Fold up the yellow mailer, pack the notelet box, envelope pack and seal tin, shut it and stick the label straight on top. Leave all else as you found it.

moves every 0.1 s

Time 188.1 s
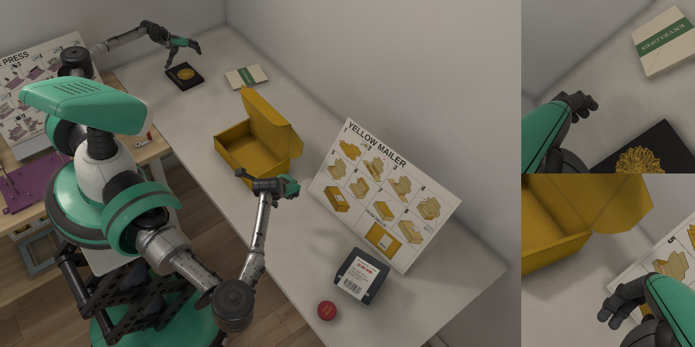C552 R512780444499600500554500584032t515523624i524570625m506570625r490540566l479539559e481732340 L417793627500600500419500441096t515532610i521375611m504375612r488374609l471379589e343734550

L500510500
L500510499
L499510499
L499509499
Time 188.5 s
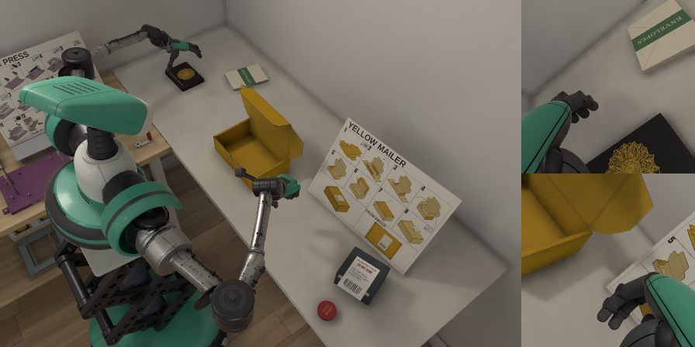C552 R512780444499600500554500584032t515523624i524570625m506570625r490540566l479539559e481732340 L417797627500600500419500441096t515532610i521375611m504375612r488374609l471381590e343735550

L499509499
L500510499
L500509499501499500500
L499506499
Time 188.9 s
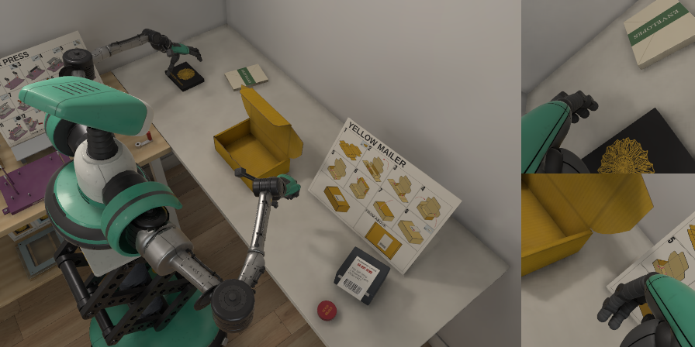C552 R512780444499600500554500584032t515523624i524570625m506570625r490540566l479539559e481732340 L417801627500600500419500441096t515532610i521375611m504375612r488374609l471381590e344736550

L499502500
hold
hold
L501508500t500498502i500502502m500502502r500502502l501503503
